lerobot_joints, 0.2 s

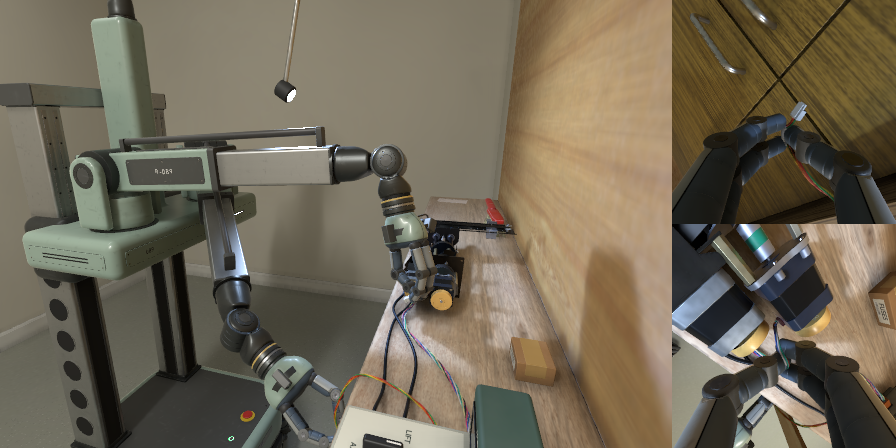R joints -1 93 222 -13 -77 37, 759 -213 918, 28 -22 -93, 77 -53 35, 0, tips 0 -2 144, 12 1 146, -12 2 145. L joints -51 68 271 -75 -31 -45, 665 -393 744, 85 -27 -44, 51 60 62, 0, tips 0 9 146, 12 -6 148, -12 -4 147. Torso joints 599. Camera 813 -854 1224, -30 92 -27, 95 31 0
{"right_j1.pos": -1.1, "right_j2.pos": 93.4, "right_j3.pos": 221.7, "right_j4.pos": -13.5, "right_j5.pos": -77.4, "right_j6.pos": 36.6, "right_grip.pos": 0, "right_thumb_x.pos": 0.0, "right_thumb_y.pos": -2.3, "right_thumb_z.pos": 144.0, "right_index_x.pos": 11.5, "right_index_y.pos": 0.7, "right_index_z.pos": 146.0, "right_middle_x.pos": -11.5, "right_middle_y.pos": 1.5, "right_middle_z.pos": 145.4, "left_j1.pos": -50.7, "left_j2.pos": 68.3, "left_j3.pos": 271.0, "left_j4.pos": -74.6, "left_j5.pos": -30.5, "left_j6.pos": -45.0, "left_grip.pos": 0, "left_thumb_x.pos": 0.0, "left_thumb_y.pos": 8.6, "left_thumb_z.pos": 146.1, "left_index_x.pos": 11.5, "left_index_y.pos": -6.2, "left_index_z.pos": 147.6, "left_middle_x.pos": -11.5, "left_middle_y.pos": -4.3, "left_middle_z.pos": 147.1, "t1.pos": 599.3}

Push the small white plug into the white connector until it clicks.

{"right_j1.pos": -1.1, "right_j2.pos": 93.4, "right_j3.pos": 221.7, "right_j4.pos": -13.5, "right_j5.pos": -77.4, "right_j6.pos": 36.6, "right_grip.pos": 0, "right_thumb_x.pos": 0.0, "right_thumb_y.pos": 5.2, "right_thumb_z.pos": 140.5, "right_index_x.pos": 11.5, "right_index_y.pos": -7.2, "right_index_z.pos": 142.0, "right_middle_x.pos": -11.5, "right_middle_y.pos": -5.4, "right_middle_z.pos": 142.2, "left_j1.pos": -50.7, "left_j2.pos": 68.3, "left_j3.pos": 271.0, "left_j4.pos": -74.5, "left_j5.pos": -30.5, "left_j6.pos": -45.1, "left_grip.pos": 0, "left_thumb_x.pos": 0.0, "left_thumb_y.pos": 2.3, "left_thumb_z.pos": 143.5, "left_index_x.pos": 11.5, "left_index_y.pos": -0.4, "left_index_z.pos": 145.1, "left_middle_x.pos": -11.5, "left_middle_y.pos": 0.9, "left_middle_z.pos": 144.6, "t1.pos": 599.3}
